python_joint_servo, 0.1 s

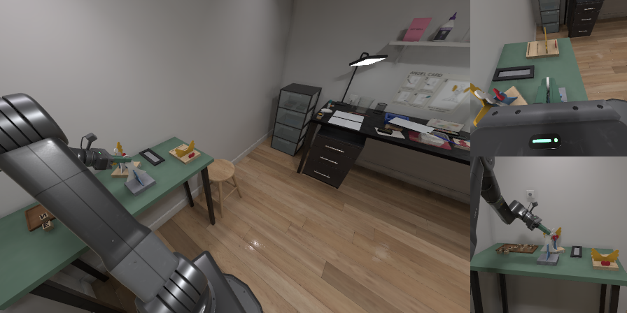R joints -21 43 81 -56 77 -57, 637 -12 971, 18 -80 -58, -98 -22 -1, 4. Torso joints 371. Base. Camera -100 -53 1425, 61 -49 -62, -62 -78 0
arm.servo_j([-0.364, 0.753, 1.412, -0.983, 1.338, -0.995])
arm.gripper.move(0.004)
torso.move(0.371)
base.move(0.000, 0.000, 0.000)

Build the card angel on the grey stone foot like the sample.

arm.servo_j([-0.364, 0.760, 1.419, -0.985, 1.330, -0.983])
arm.gripper.move(0.000)
